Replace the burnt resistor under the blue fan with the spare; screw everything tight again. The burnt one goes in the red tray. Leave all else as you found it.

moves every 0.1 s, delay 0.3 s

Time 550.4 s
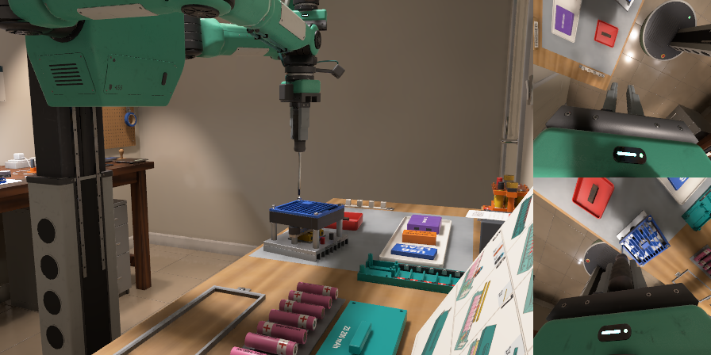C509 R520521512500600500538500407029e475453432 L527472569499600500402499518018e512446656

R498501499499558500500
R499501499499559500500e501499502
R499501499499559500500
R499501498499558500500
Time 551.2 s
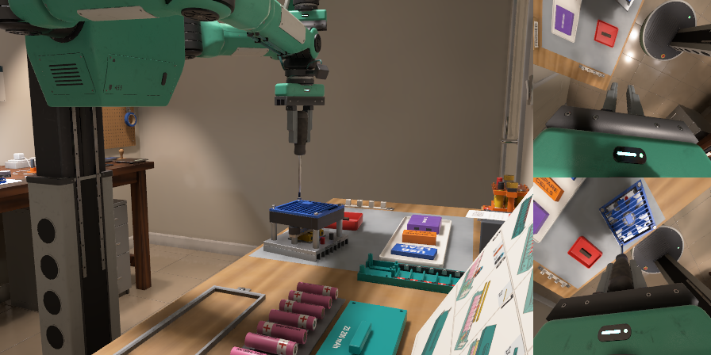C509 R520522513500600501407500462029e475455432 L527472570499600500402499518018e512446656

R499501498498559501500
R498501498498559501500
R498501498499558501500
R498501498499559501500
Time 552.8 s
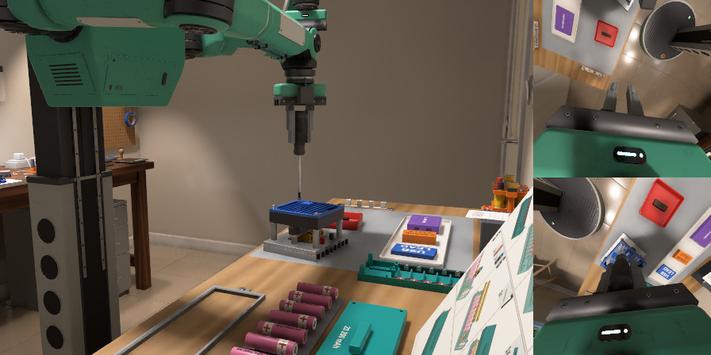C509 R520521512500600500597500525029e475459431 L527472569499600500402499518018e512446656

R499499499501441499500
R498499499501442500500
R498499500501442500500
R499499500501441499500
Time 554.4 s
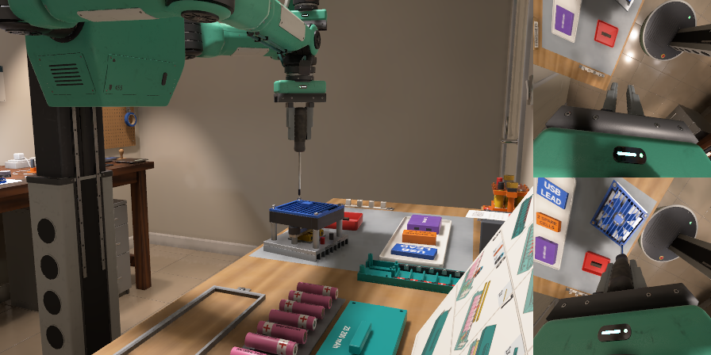C509 R520520512500600500409500458029e475455432 L527472569499600500402499518018e512446656

R498499500501442500500
R498499499501442500500
R498499499500445500500
R499499499500466500500
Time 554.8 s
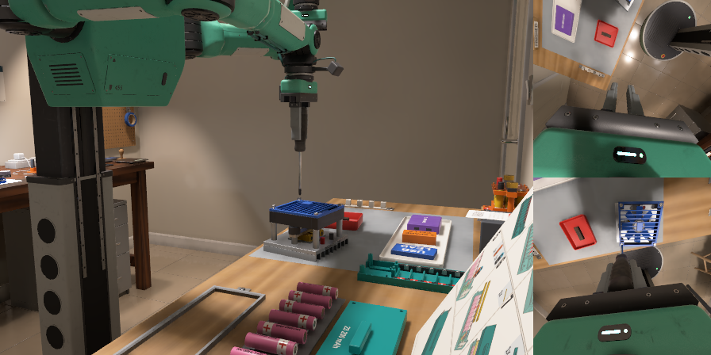C509 R520520512500600500475500403029e475454432 L527472569499600500402499518018e512446656

R499499500500488500500
hold
R498498499500500499500
R498498499
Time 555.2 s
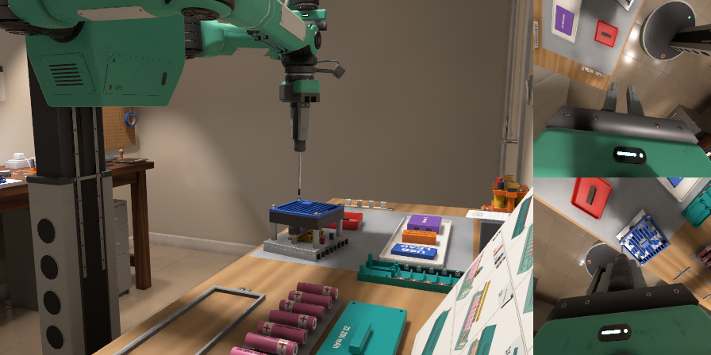C509 R520520512499600500538500407029e475454432 L527472569499600500402499518018e512446656

hold
R498500500
R499503500
R499505500500504500500
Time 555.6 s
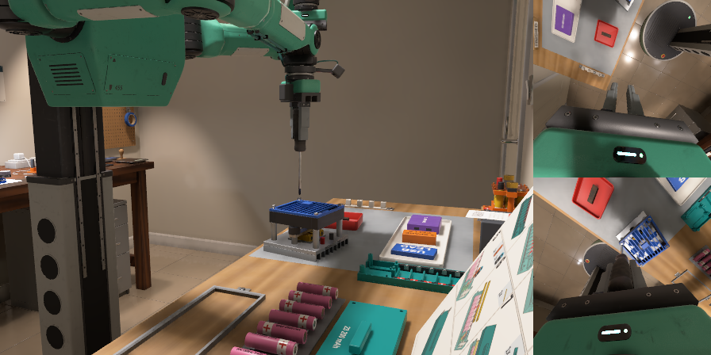C509 R520520512500600500538500407029e475454431 L527472569499600500402499518018e512446656

R499504499500524500500e501501502
R498502499500546500500
R499501499500557500500
R499501499499558500500
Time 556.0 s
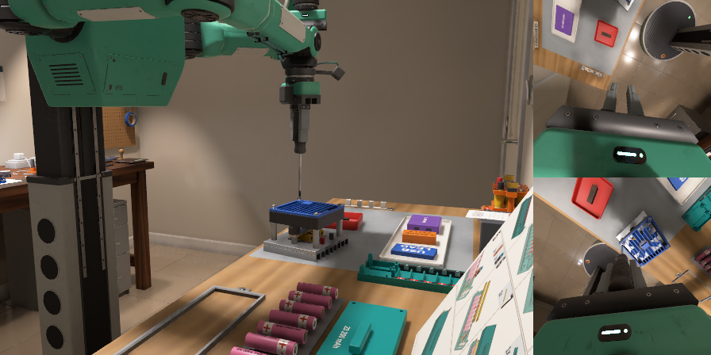C509 R520522512500600500536500407029e475455432 L527472569499600500402499518018e512446656

R499501499499559500500
R499501499499558500500
R499501499499558500500
R499501498499559500500
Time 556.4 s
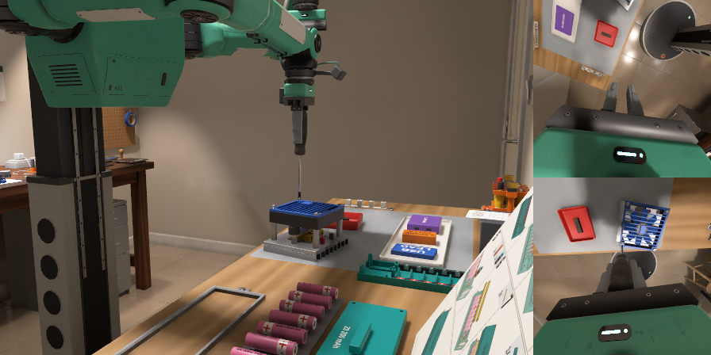C509 R520522513500600501460501408029e475455432 L527472569499600500402500518018e512446656

R499500498499559500500
R499500498498558500500
R499500498498559501500
R498500498498559501500
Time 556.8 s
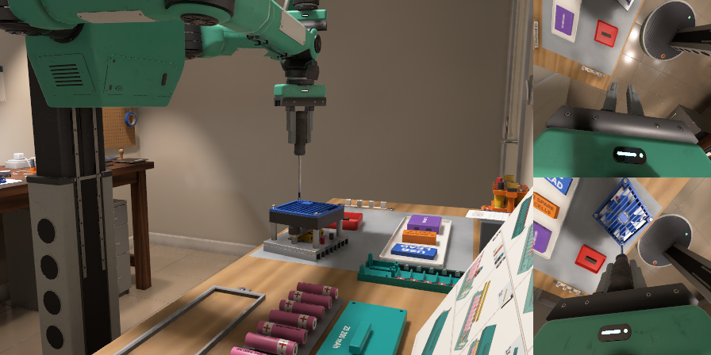C509 R520522513500600501404500473029e475456432 L527472569499600500402499518018e512446656

R498500498498559501500
R498500498498558501500
R497500498499558501500
R497500498499558501500
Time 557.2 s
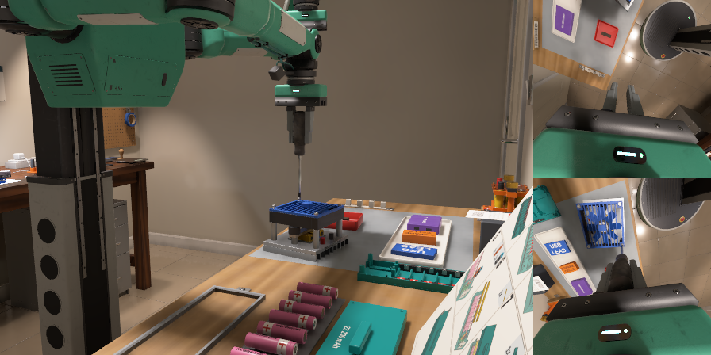C509 R521522513500600501418500558029e475458432 L527472570499600500402499518018e512446656

R497500498499559502500
R498500499499559502500
R497500499499559502500
R497500499499558502500
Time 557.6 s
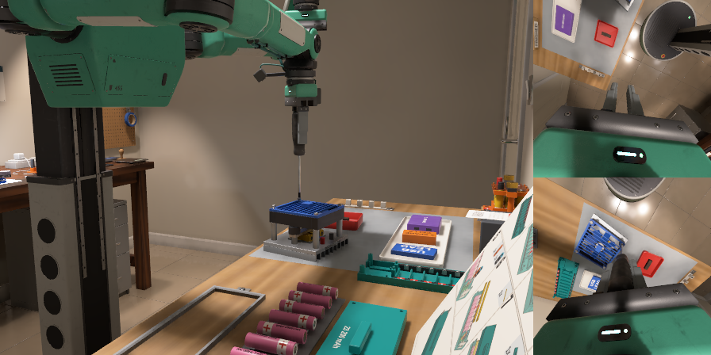C509 R520522512501600501492499600029e474459431 L527472569499600500402499518018e512446656

R497500499499558501500
R497499500500555501500
R498495500500534501500
R498491500500508501500
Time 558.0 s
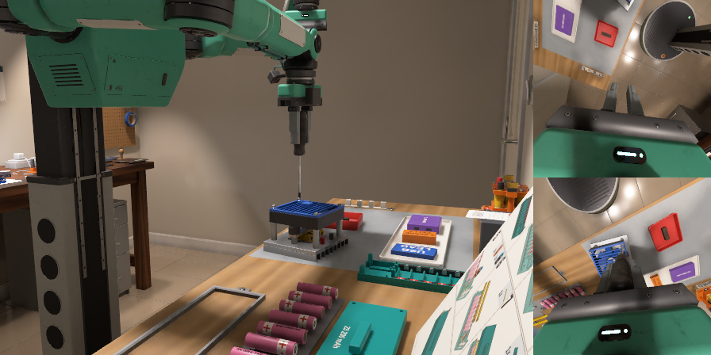C509 R520522512501600500572499569029e474461431 L527472569499600500402499518018e512446656

R499492500500477501500
R499496499501453500500
R499499499501444500500
R499499499501442499500
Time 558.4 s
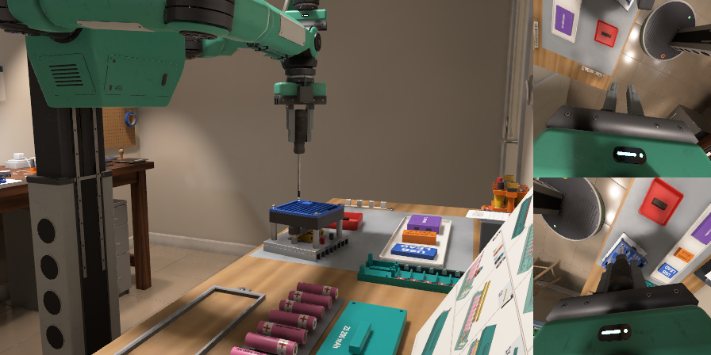C509 R520521512500600500597500525029e474461431 L527472569499600500402499518018e512446656

R499499500501442499500
R498499500500442499500
R498499500500441499500
R498498500501441499500
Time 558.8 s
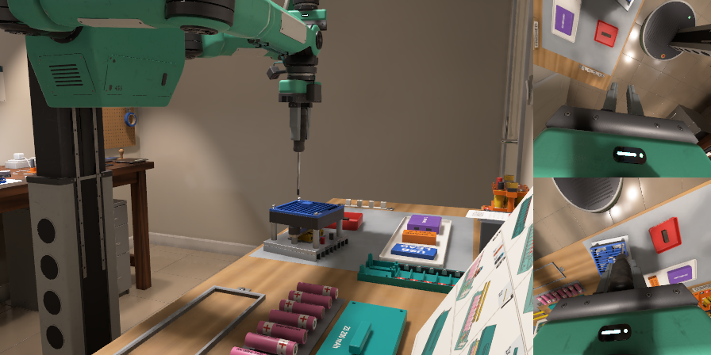C509 R520520512499600500541500591029e475459432 L527472569499600500402499518018e512446656

R498499499501442500500
R499499499501442500500
R499499500501442499500
R498499500501442499500
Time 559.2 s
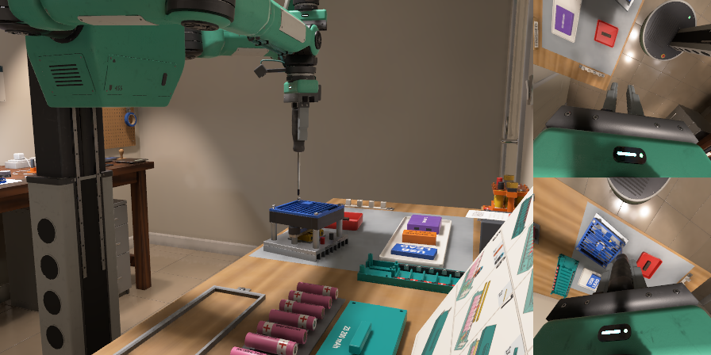C509 R520520512500600500455500589029e475458432 L527472569499600500402499518018e512446656

R498499500500442500500
R498498500500441500500
R498498500501441499500
R499499499501441499500
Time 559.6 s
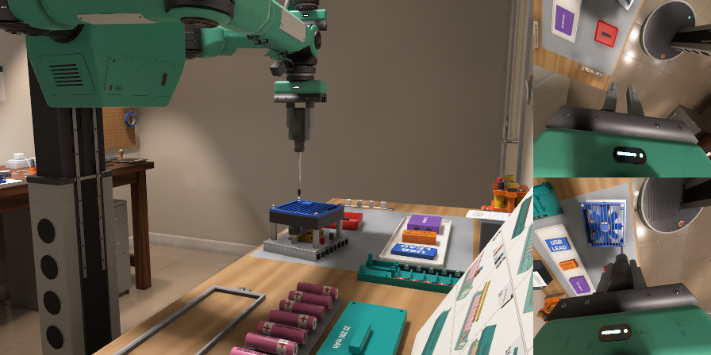C509 R520520512500600500403500523029e475456432 L527472569499600500402499518018e512446656

R499499499500442500500
R498499499500442500500
R498499499501441499500
R498499499501442499500
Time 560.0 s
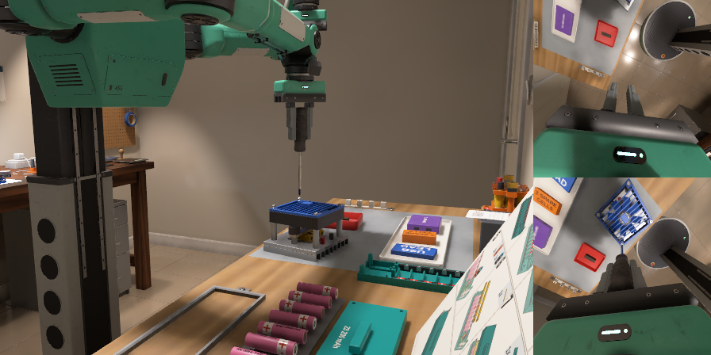C509 R520520512500600500421500439029e475456432 L527472569499600500402499518018e512446656

R498499499500441500500
R498499500500445500500
R499499500500466500500
R499498500500488499500
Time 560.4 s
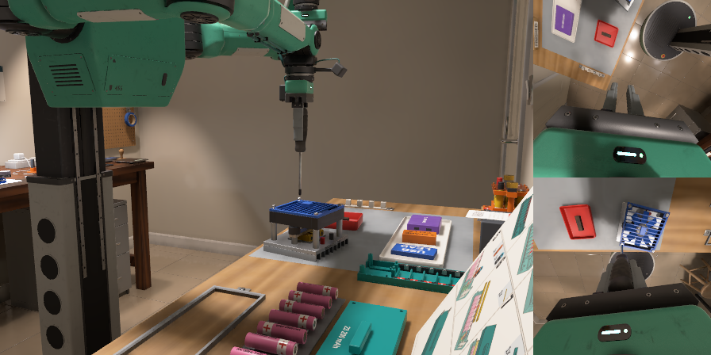C509 R520520512500600501486501401029e475455431 L527472569499600500402499518018e512446656

hold
R498499499500500500500
hold
hold
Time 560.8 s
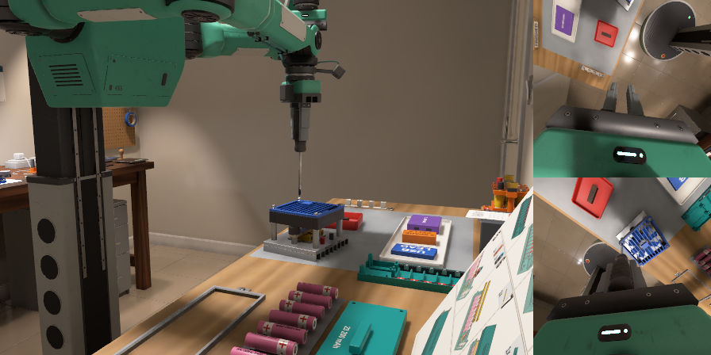C509 R520520512500600500538500408029e475455432 L527472569499600500402499518018e512446656

R498502500
R498505500500504500500
R498505500500524500500
R499502500500546500500
R499501500500557500500
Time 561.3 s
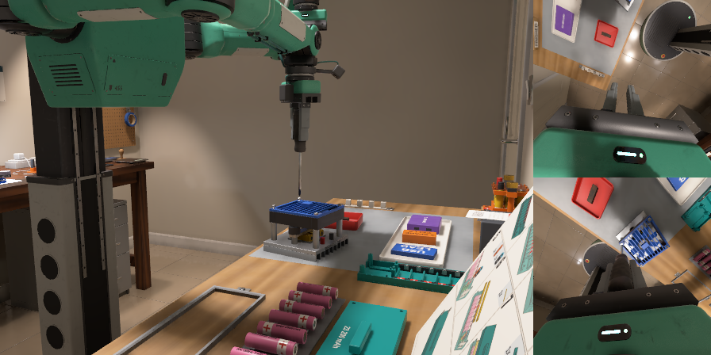C509 R520521512500600500537500407029e475455432 L527472569499600500402499518018e512446656

R499500499499558500500
R499500499499558500500
R499500499499559500500
R499500499499558500500
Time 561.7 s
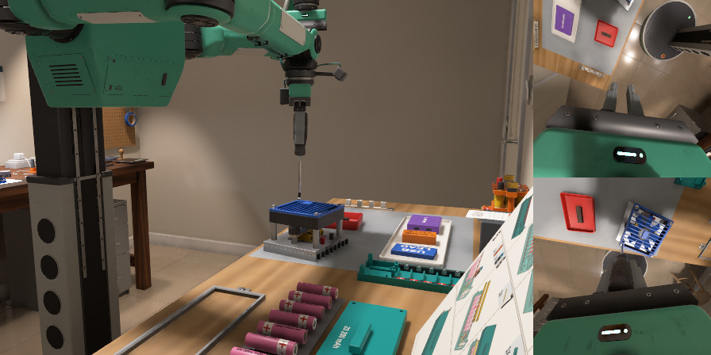C509 R520522513500600500481500402029e475457432 L527472569499600500402499518018e512446656

R499500498499558500500
R498500498499559500500e501500502
R498500498498559500500
R498500498498559501500
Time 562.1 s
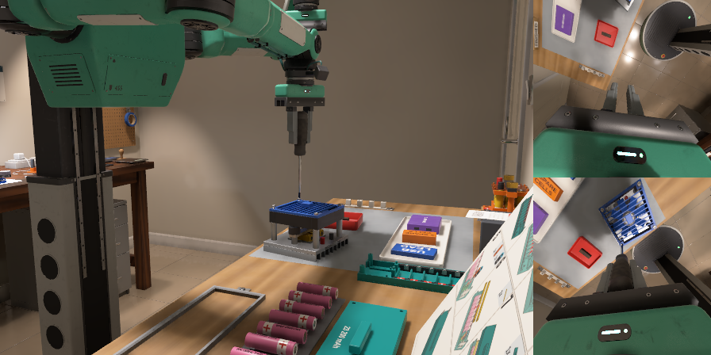C509 R520522513500600501412500452029e475458432 L527472569499600500402499518018e512446656

R498500498498559501500
R498500498498559501500
R498500498499558501500
R498500498499558502500
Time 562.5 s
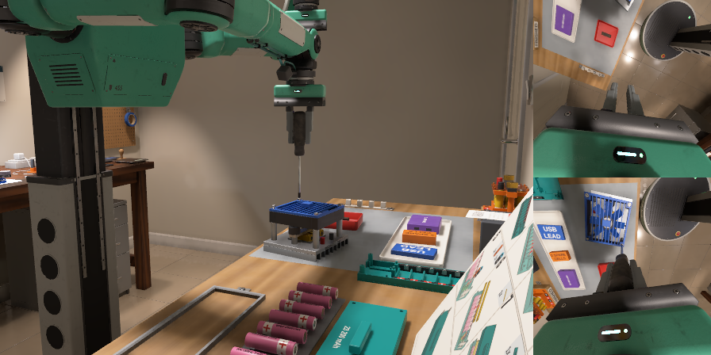C509 R520523513501600501412500548029e475459431 L527472569499600500402499518018e512446656

R497500498499559502500
R497500499498559502500
R497500499499559502500
R497500499499558502500
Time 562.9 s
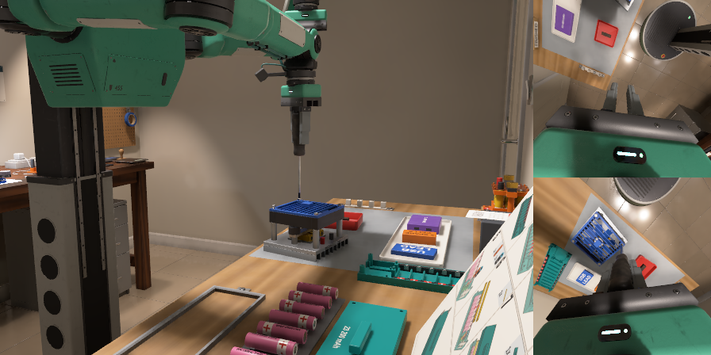C509 R521523512501600501470499596029e474460431 L527472569499600500402499518018e512446656

R497500499499558502500
R497500500499559502500
R497499500500555501500
R497495500500534501500
